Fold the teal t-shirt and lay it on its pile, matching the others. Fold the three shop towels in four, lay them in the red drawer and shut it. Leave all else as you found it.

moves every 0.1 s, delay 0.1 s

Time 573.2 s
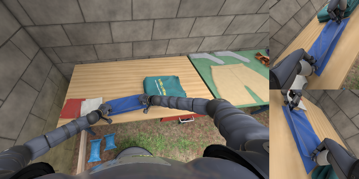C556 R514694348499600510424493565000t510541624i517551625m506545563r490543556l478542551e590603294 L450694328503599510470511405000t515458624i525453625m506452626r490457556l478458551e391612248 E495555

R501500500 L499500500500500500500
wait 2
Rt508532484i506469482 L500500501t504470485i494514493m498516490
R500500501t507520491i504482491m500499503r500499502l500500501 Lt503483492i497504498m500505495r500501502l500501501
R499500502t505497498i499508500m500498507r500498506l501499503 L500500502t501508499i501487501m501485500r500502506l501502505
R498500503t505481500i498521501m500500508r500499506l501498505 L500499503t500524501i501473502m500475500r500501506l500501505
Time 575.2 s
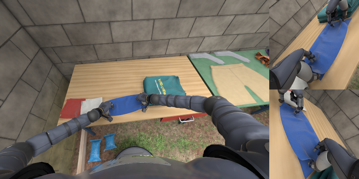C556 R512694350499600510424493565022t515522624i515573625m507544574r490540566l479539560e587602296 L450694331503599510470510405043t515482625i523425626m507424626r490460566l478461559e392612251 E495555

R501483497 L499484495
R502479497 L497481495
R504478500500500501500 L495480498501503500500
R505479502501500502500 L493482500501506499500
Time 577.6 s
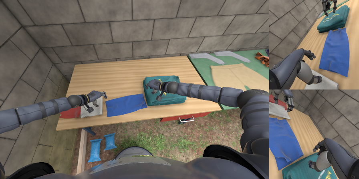C556 R530662358488597521429477567022t515522624i515573625m507544574r490540566l479539560e610584293 L439672341507599510442513419069t515495625i523411626m507411626r490460566l478461559e376582265 E495555

R533488480504505506500 L533504516495506504500e525495538
R531489480505505506500 L532505515496506504500e527494536
R531490479505505506500 L531506513496506504500
R531491479504505507500 L531505512496506504500
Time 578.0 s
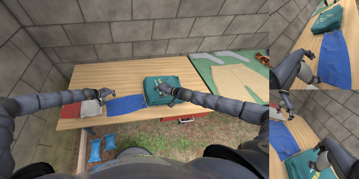C556 R544657350481594529437466570022t515522624i515573625m507544574r490540566l479539560e622586274 L453674348501600503434503425070t515496625i523411626m507411626r490460566l478461559e387581282 E495555

R531493479504505507500 L531505510495506504500
R529495480504505506500 L529505508495505504500
R527497481504504505500 L527504507496505504500
R526499481505504505500 L526505505497504503500
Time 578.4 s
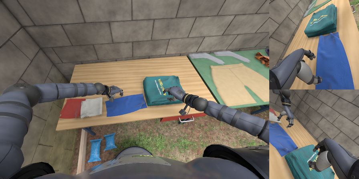C556 R557653341474590536446456572022t515522624i515573625m507544574r490540566l479539560e628586254 L466677351495600496428493431070t515496625i523411626m507411626r490460566l478461559e401579295 E495555

R525500481506505504500 L526505504498503502500
R527500480506506503500 L527506503498502502500e528505512
R530500478507507504500e485516445 L530505504498502503500e531504512
R533500476507508504500e479517443 L533505504498502503500e533506510
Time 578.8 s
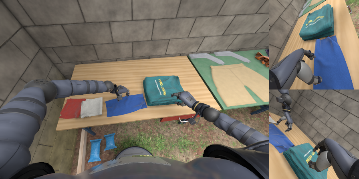C556 R569652333472584546454446571022t515522624i515573625m507544574r490540566l479539560e628590234 L478679353491599492426488434070t515496625i523411626m507411626r490460566l478461559e413580301 E495555

R534501474507508503500 L534506503498502503500
R533501474508507504500 L533507503498502503500
R531501475508507504500 L531507502498502503500
R530501475507507504500 L528508503498501503500
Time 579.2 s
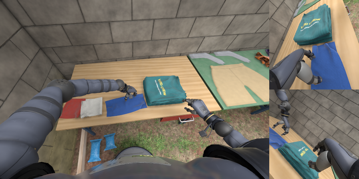C556 R583652322473577558466436569022t515522624i515573625m507544574r490540566l479539560e618596211 L492682355486598489424482437070t515496625i523411626m507411626r490460566l478461559e428584304 E495555

R529501476507507504500 L526508503498501503500
R528501476508507504500 L523508502498502503500
R526501476508507503500 L518508501498502503500
R523501477508508503500 L513509500498502502500
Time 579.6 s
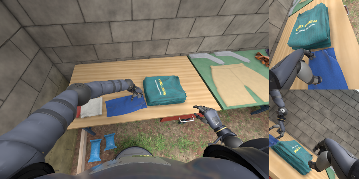C556 R596652312475568569476427564022t515522624i515573625m507544574r490540566l479539560e607599197 L503685355481597485424476440070t515496625i523411626m507411626r490460566l478461559e443589303 E495555

R520501478509509503500 L509510498e517513491
R518501479510510503500 L506510496e510512492
R514501482509510502500 L503510495e506510493
R511501485508508501500 L502509495e503508495
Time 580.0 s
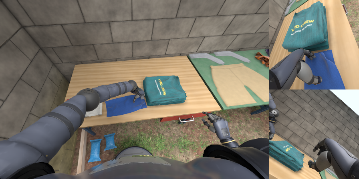C556 R606652302483557581488418555022t515522624i515573625m507544574r490540566l479539560e595604190 L507690354480597484423474442070t515496625i523411626m507411626r490460566l478461559e451594300 E495555

R508501489506505501500 L501507496e501507496
R505500494503503501500 L501505497
R503500498501502501500
hold
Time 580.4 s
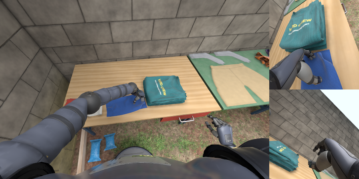C556 R609652298489550586493414550022t515522624i515573625m507544574r490540566l479539560e587607188 L507692353480597484423474441070t515496625i523411626m507411626r490460566l478461559e452597298 E495555

hold
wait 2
L501500498
L502500496
L502500493e494504498
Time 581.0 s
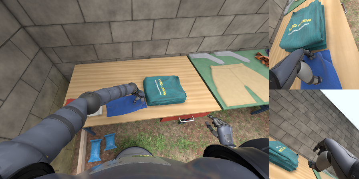C556 R609652299489550586494414550022t515522624i515573625m507544574r490540566l479539560e587607188 L508692352480597484423474441070t515496625i523411626m507411626r490460566l478461559e452597298 E495555

L502500492e492505498
L503500490e492504498
L503499491e493503498
L503500491e494503498
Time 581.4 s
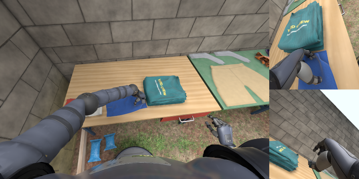C556 R609652299489550586494414550022t515522624i515573625m507544574r490540566l479539560e587607188 L509692349480597484423474441070t515496625i523411626m507411626r490460566l478461559e449598297 E495555

L503500491e494504498
L503500490e495506498
L503500490e495505497
L503500491e496505497
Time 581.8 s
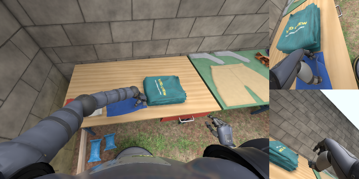C556 R609652299489550586494414550022t515522624i515573625m507544574r490540566l479539560e587607188 L510692345480597484423474441070t515496625i523411626m507411626r490460566l478461559e446600296 E495555

L504500491e497505497
L504500491
L503500491
L503500491
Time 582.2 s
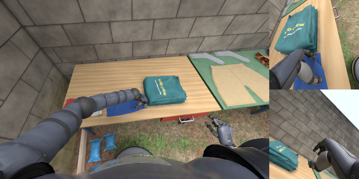C556 R609652299489550586494414550022t515522624i515573625m507544574r490540566l479539560e587607188 L512692341480597484423474441070t515496625i523411626m507411626r490460566l478461559e445602295 E495555

L503500491
L503500492
L502500493
L502500494
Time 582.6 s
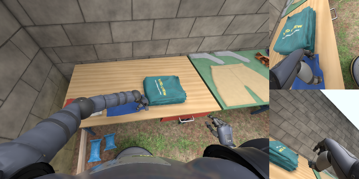C556 R609652299489550586494414550022t515522624i515573625m507544574r490540566l479539560e587607188 L513692337480597484423474441070t515496625i523411626m507411626r490460566l478461559e443602294 E495555

L501500496
hold
hold
hold
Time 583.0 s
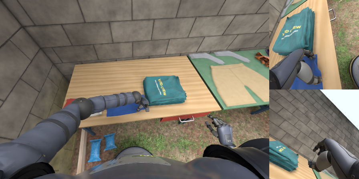C556 R609652299489550586494414550022t515522624i515573625m507544574r490540566l479539560e587607188 L514692335480597484423474441070t515496625i523411626m507411626r490460566l478461559e443603294 E495555

L500491497501500499500
L500481495502500498500
L499475495503501497500
L497474496503503495500
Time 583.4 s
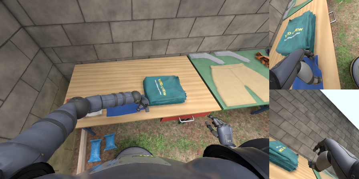C556 R609652298489550586494414550022t515522624i515573625m507544574r490540566l479539560e587607188 L514687334482597487423477441070t515496625i523411626m507411626r490460566l478461559e439602295 E495555

L494476498502505495500
L490479500502506495500
L484481502502507494500
L478483503503507494500e469487500
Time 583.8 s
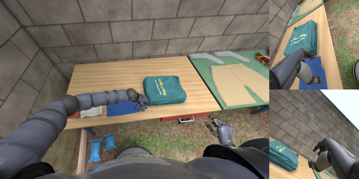C556 R609652299489550586494414550022t515522624i515573625m507544574r490540566l479539560e587607188 L511677333488599492417486447070t515496625i523411626m507411626r490460566l478461559e428599296 E495555

L473484504503507495500
L468485505502507495500
L463487508502507495500
L458489510502507495500
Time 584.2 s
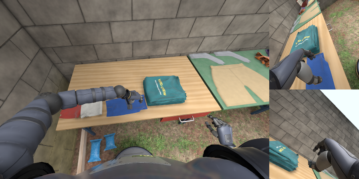C556 R609652299489550586494414550022t515522624i515573625m507544574r490540566l479539560e587607188 L499670336496600497411495456070t515496625i523411626m507411626r490460566l478461559e414593295 E495555

L453491512502507495500
L450493514502506494500
L451494515502506495500
L455496514502506496500
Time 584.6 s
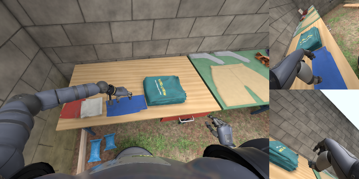C556 R609652299489550586494414550022t515522624i515573625m507544574r490540566l479539560e587607188 L478666342504600501407504464070t515496625i523411626m507411626r490460566l478461559e399587289 E495555

L465499512502505497500
L476500509501503498500
L488500504
L496500502
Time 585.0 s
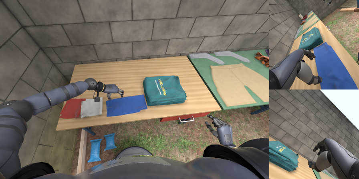C556 R609652299489550586494414550022t515522624i515573625m507544574r490540566l479539560e587607188 L464665346508600503405509470070t515496625i523411626m507411626r490460566l478461559e393588283 E495555

hold
hold
hold
Lt500502500i499497500m499506498
Lt500507500i497492500m498523490
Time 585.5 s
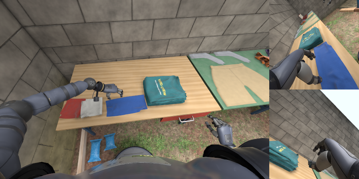C556 R609652299489550586494414550022t515522624i515573625m507544574r490540566l479539560e587607188 L464665347508600503405509470070t515496625i523411626m507411626r490460566l478461559e393589283 E495555

Lt500512500i494489500m499537473
Lt501513499i494490499m500536460
Lt500509498i496492498m499521463
Lm500509481
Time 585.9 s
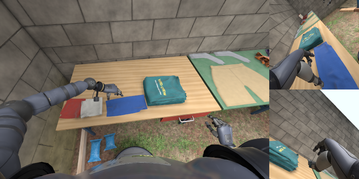C556 R609652299489550586494414550022t515522624i515573625m507544574r490540566l479539560e587607188 L464665347508600503405509470068t515509624i518399626m505452591r490460566l478461559e393589283 E495555

Li498496498m501502494
Lm501500495
hold
L501501499t500489502i499504501
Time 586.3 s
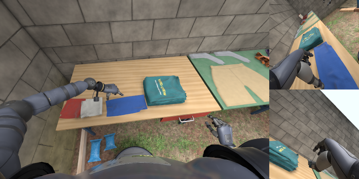C556 R609652299489550586494414550022t515522624i515573625m507544574r490540566l479539560e587607188 L464665347508600503405509470070t515512623i515398625m506456576r490460566l478461559e393589283 E495555

L505503497500501500500t500483501i499511500
L510507496t500485501i500510500e505501504
L514510494500502501500t500489500i500507499
L518512493500502502500t500487500i500509499
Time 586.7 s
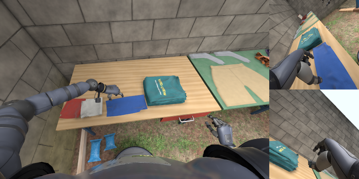C556 R609652299489550586494414550022t515522624i515573625m507544574r490540566l479539560e587607189 L467668345508600502405508471048t515496624i515410626m506456574r490460566l478461559e394589284 E495555

L520513492500502501500t500487500i500511500
L519513492500502501500t500489500i500512500
L518513492500502501500t500495500i500509500
L519513492500502501500t501493499i501509499m500501499r500500499l501500499
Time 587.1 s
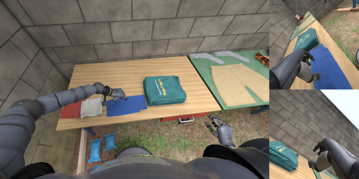C556 R609652299489550586494414550022t515522624i515573625m507544574r490540566l479539560e587607188 L475673342506600502404506475028t515482625i515422625m506456574r490460566l478461559e398592286 E495555

L519513492499502502500t500499500i500504500m500501500r500500501l501500500
L519513492500502502500t500498500i500503500r500500501
L519513492500502501500t501491498i501510498m500500499r500500499l500500499
L519513492500502501500t500501500i500501500m500500499r500500499l500501500e515505506
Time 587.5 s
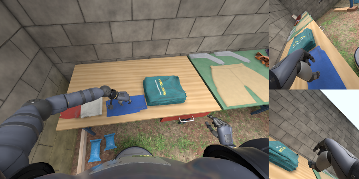C556 R609652298489550586494414550022t515522624i515573625m507544574r490540566l479539560e587607188 L484679338504600501403504478021t515479624i515429625m506457574r490460566l479461559e405595288 E495555

L519513492500502501500t500501501m500499501r499500500l500500501
L519512492500502501500r500500501l500500501
L519513491499502501500m500500501
L518512492500502501500
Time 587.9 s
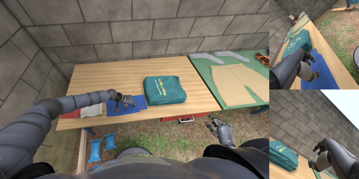C556 R609652299489550586494414550022t515522624i515573625m507544574r490540566l479539560e587607188 L492685334502600501402502481020t515478625i515429625m506456574r490460566l479461560e412598290 E495555

L516512493500502502500
L514510494
L511507496500501500500
L506504498500501500500
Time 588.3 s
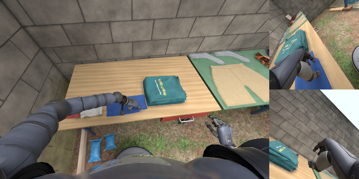C556 R609652298489550586494414550022t515522624i515573625m507544574r490540566l479539560e587607188 L499690332500600500401500483020t515478625i515429625m507457574r490460566l479461560e419601291 E495555

L503501499
hold
L500500500
hold
L500501500
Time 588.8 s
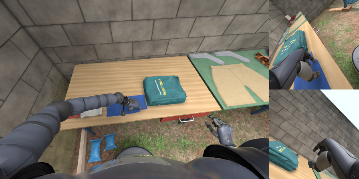C556 R609652299489550586494414550022t515522624i515573625m507544574r490540566l479539560e587607188 L500690331500600500401500484020t515478625i515429625m507457574r490460566l479461560e420602291 E495555

L500502500
L500504500500499500500
L499507501500498499500
L499509501500497499500
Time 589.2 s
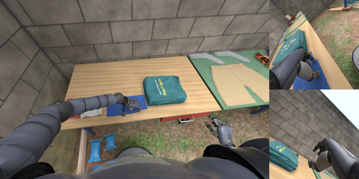C556 R609652299489550586494414550022t515522624i515573625m507544574r490540566l479539560e587607188 L500692331500600500402500483020t515478625i515429625m507457574r490460566l479461560e421602291 E495555

L500509500
L500507500501498500500
L500505500501498499500
L500503500
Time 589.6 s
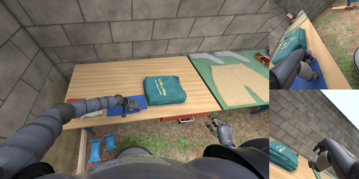C556 R609652299489550586494414550022t515522624i515573625m507544574r490540566l479539560e587607188 L500695332501600501402501479020t515478625i515429625m507457574r490460566l479461560e422604289 E495555

L500502500t500500499
hold
R500500500
Lt500499500
Lt500496500i500504500
L499501499
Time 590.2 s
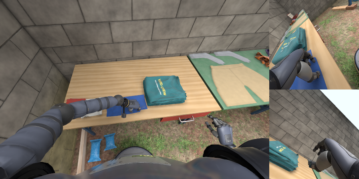C556 R609652298489550586494414550022t515522624i515573625m507544574r490540566l479539560e587607188 L500696332502600501402502479021t515479624i515429625m507457574r490460566l479461560e422605289 E495555

L498501499t500496500i500504500
L497501499t500496500i500504500
L497501499i500505500
L496501499t500497500i500505500
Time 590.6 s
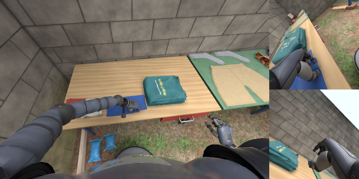C556 R609652298489550586494414550022t515522624i515573625m507544574r490540566l479539560e587607188 L500696332502600501402502479015t515475624i515433625m507457574r490460566l479461560e422605289 E495555

L496501499t500496500i500505500
L496501499i500505500
L496501499t500497500i500505500
L496502499t500497500i501506500
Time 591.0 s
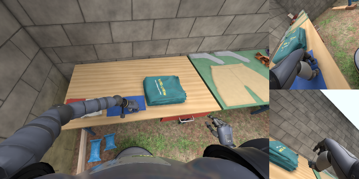C556 R609652298489550586494414550022t515522624i515573625m507544574r490540566l479539560e587607188 L498696331502600501402502479007t515470624i515439626m507457574r490460566l479461560e421605288 E495555

L495502499t500497501i501506500
L495502499t500497501i501506500e498497502
L495502499t500496500i501507499e498497502
Lt500494500i501508499e499500500
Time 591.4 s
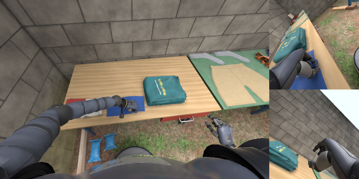C555 R609652298489550586494414550022t515522624i515573625m507544574r490540566l479539560e587607189 L497696331502600501402502479001t515466625i516444626m507457574r490460566l479461560e419604288 E495555

Lt500494500i501507498
L498502499t500494500i501507498
Lt501495498
Lt502482493i503518493m500500498r500499498l500500498
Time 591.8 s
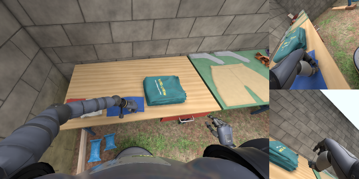C555 R609652298489550586494414550022t515522624i515573625m507544574r490540566l479539560e587607189 L496696331502600501402502479000t514463625i517448626m507457574r490460566l479461560e419604288 E495555

Lt504471487i506529485m500500497r500500497
Lt505465483i507534480m500500497r500500497l501500497
Lm500500497r500500497
Lm500500497r500500497l501499498
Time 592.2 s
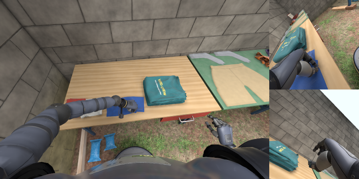C556 R609652298489550586494414550022t515522624i515573625m507544574r490540566l479539560e587607188 L496696331502600501402502479000t514463625i517449626m507457572r490460564l479461557e419604288 E495555

Lm500500497r500500497l500500498
L499501500m500500497r500500497l500500498
L499499500m500500497r500500497l500500498
L498495500m500500497l500499498
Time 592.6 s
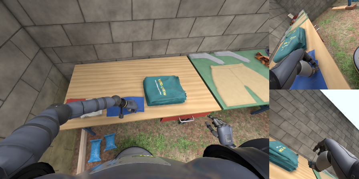C555 R609652298489550586494414550022t515522624i515573625m507544574r490540566l479539560e587607188 L496696331502600501402502479000t514463625i517449626m507457568r490460560l479460555e419604288 E495555

L499491501m500500497r500499498l500499498
L499489501l500499498
L499488501m500499498
L499488501r499499499l500499499
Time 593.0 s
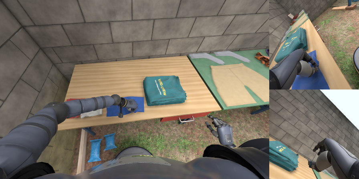C556 R609652298489550586494414550022t515522624i515573625m507544574r490540566l479539560e587607188 L496692331502600501402502479000t514463625i517449626m507457564r491459558l479459552e417602289 E495555

L499489501m500499499
L499491501r499499499
L500494501r500499499
L500496500r500498499
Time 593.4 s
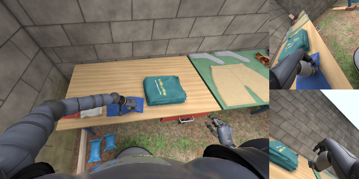C556 R609652298489550586494414550022t515522624i515573625m507544574r490540566l479539560e587607188 L495688332502600501402502479000t514463625i517449626m507455563r490458557l478458551e414599290 E495555

hold
hold
hold
R492501501500498499500 L500499500
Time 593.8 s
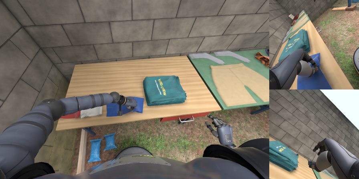C556 R609652298489550586494414550022t515522624i515573625m507544574r490540566l479539560e587607188 L495687332502600501402502479000t514463625i517449626m507455563r490457556l478458551e414599290 E495555

R483503502498496499500 L500498501
R474505502497494499500 L500497501500500499500
R467506503496492499500 L500496501500500498500
R464507504496491499500 L500496501500500498500
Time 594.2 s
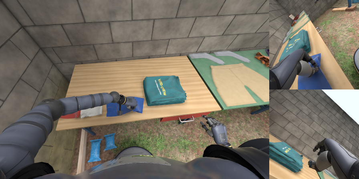C556 R600653299483553583489415552022t515522624i515573625m507544574r490540566l479539560e587606188 L496686332503600501402503479000t514463625i517449626m507455563r490457556l478458551e414599290 E495555

R463508505496491499500 L500496501501500498500
R464509506495491499500 L500496501
R465508506495490498500 L500496501500500498500
R466509506496490498500 L501496501500500498500
